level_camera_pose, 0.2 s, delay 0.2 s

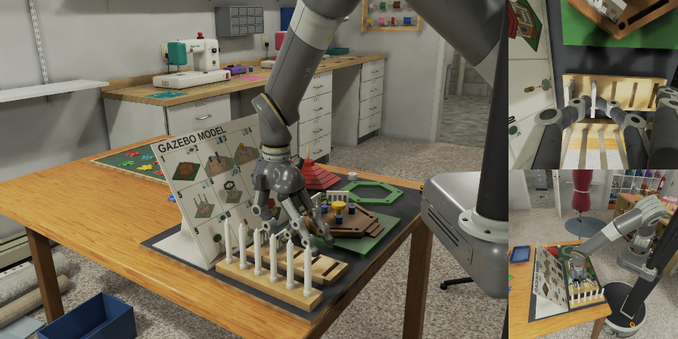R 38 455 877, 0 100 0, 78 0 -63, 2, tips 0 -13 176, 30 112 168, 0 12 178, -30 112 168. Base. Camera 527, -1 33 94, 100 4 0
R509614469500600500578500437002t500500500i500500500m500500500r500500500 B500500500

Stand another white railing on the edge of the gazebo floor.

R509612469500600500578500437000t500507497i500492505m500488495r500492505
